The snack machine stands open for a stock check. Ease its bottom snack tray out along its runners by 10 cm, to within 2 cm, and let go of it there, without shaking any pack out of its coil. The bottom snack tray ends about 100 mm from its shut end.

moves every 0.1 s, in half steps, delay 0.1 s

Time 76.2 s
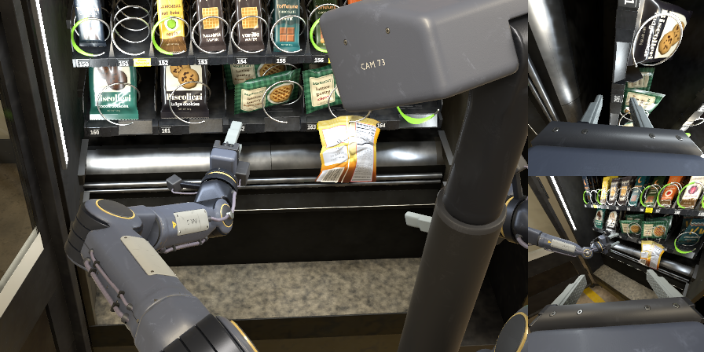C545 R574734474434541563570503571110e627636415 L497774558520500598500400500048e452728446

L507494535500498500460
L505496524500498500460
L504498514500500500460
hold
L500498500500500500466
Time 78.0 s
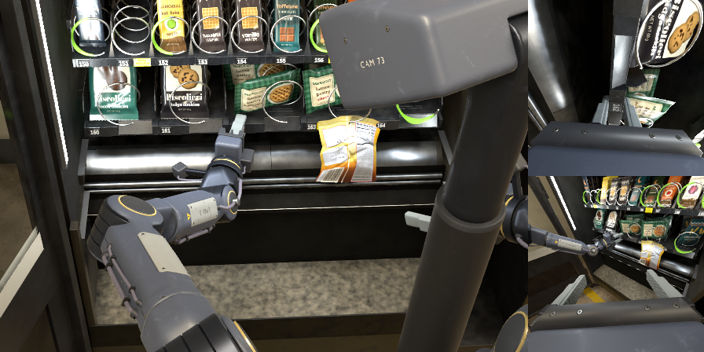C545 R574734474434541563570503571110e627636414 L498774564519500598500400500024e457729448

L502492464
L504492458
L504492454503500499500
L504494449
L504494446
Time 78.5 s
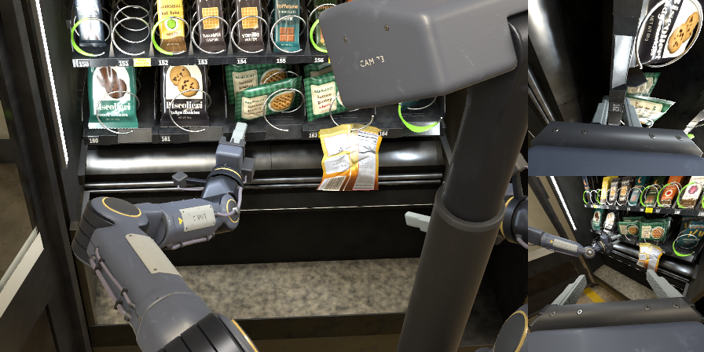C545 R574734474434541563570503571110e627636414 L499774555519500598500400500024e450728445

L505494447
L504494449
L505494452
L504494458
L502494464
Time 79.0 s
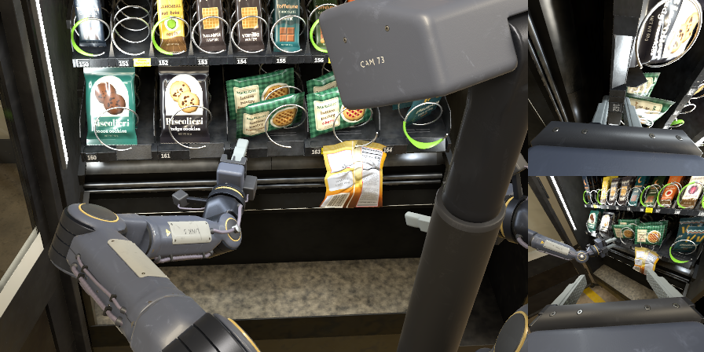C545 R574734474434541563570503571110e627636414 L500774544518500598500400500024e444727441

L501494470
L502494478502502501500
L500494484
hold
hold
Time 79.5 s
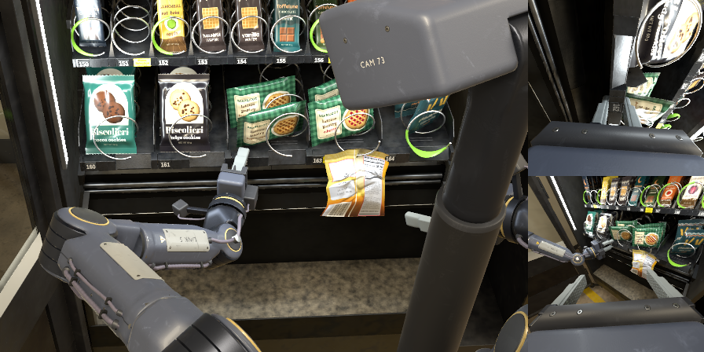C545 R574734474434541563570503571110e627636414 L500774539518500598500400500024e442727440

hold
L500494493502502501531
L499494490
hold
L499498490
L500504493
L499502490
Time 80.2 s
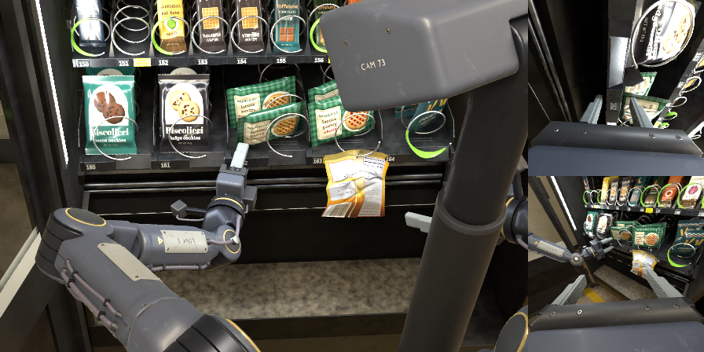C545 R574734474434541563570503571110e627636415 L500773538519499598500400499055e441727439

L497500473500500500500
L494498455
R499498497 L488498433
L484498416
L485500412
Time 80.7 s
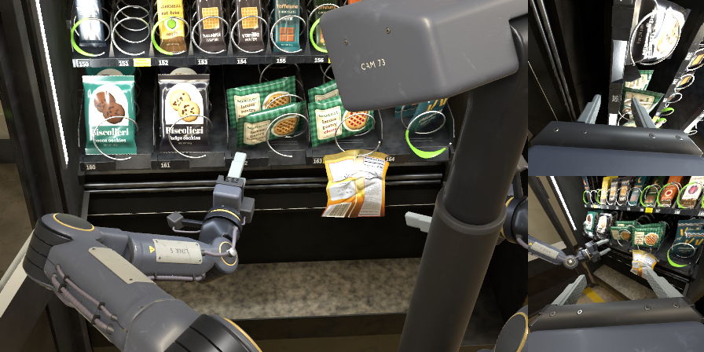C545 R574734474434541563570503571110e627636415 L498774527519500598500400500055e434726433

L487500420
L490498438
L492498454
L496498472
L497498485
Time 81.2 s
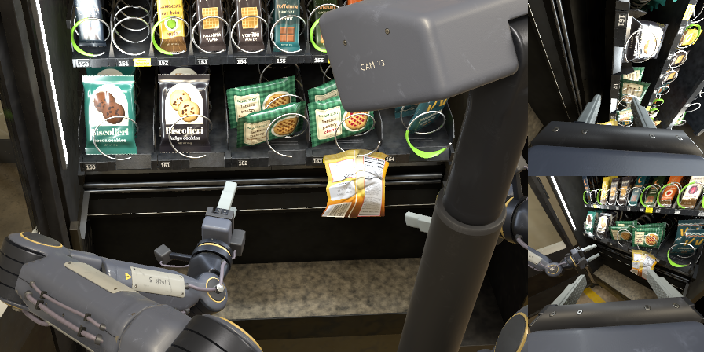C545 R574734474434541563570503571110e627636415 L495774510519500598500400500055e428726426

hold
hold
hold
hold
L501500498
L501502498
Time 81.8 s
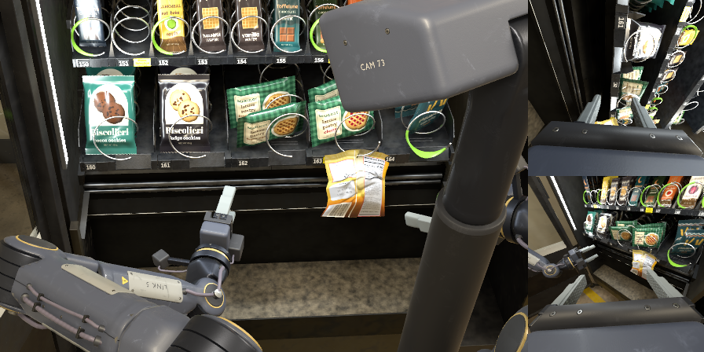C545 R574734474434541563570503571110e627636415 L494774509519499598500400499055e427726425

hold
hold
hold
hold
hold
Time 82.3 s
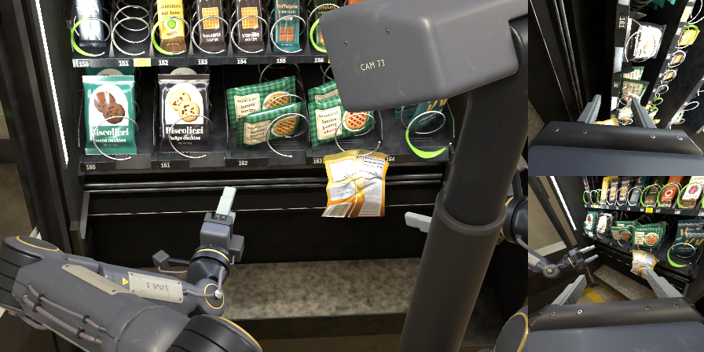C545 R574734474434541563570503571110e627636415 L494774509519499598500400499055e427726425

hold
hold
hold
hold
hold
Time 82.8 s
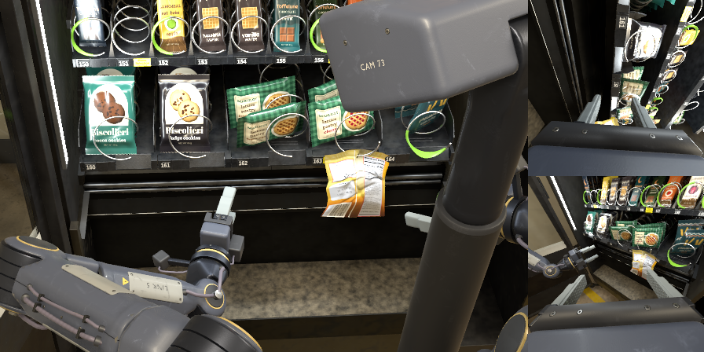C545 R574734474434541563570503571110e627636415 L494774509519499598500400499055e427726425

done
